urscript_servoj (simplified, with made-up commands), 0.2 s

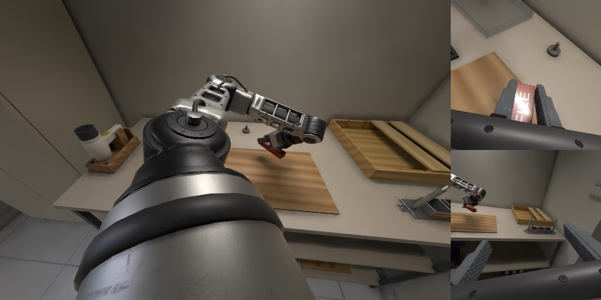R joints -4 27 62 136 -60 90 -51, 283 -287 330, 60 80 -7, 74 -52 43, 110. L joints 73 72 -92 103 48 -115 -41, 344 523 104, -27 74 -62, 94 34 0, 28. Torso joints 375. Base. Head 75 41. Camera 62 81 477, 19 73 -66, 97 -26 0
right: servoj([-0.0695, 0.4757, 1.0878, 2.3820, -1.0552, 1.5701, -0.8892])
right: rq_move(0)
left: servoj([1.2772, 1.2569, -1.6049, 1.7936, 0.8457, -2.0084, -0.7071])
left: rq_move(191)
set_torso([0.375])
set_base([0.000, 0.000, 0.0000])
set_head([1.3098, 0.7165])

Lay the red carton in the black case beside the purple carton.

right: servoj([-0.0699, 0.4747, 1.0882, 2.3824, -1.0556, 1.5708, -0.8899])
left: servoj([1.3557, 1.3989, -1.7331, 1.9100, 0.9200, -2.0059, -0.5910])
left: rq_move(195)
set_base([0.000, 0.000, -0.0005])
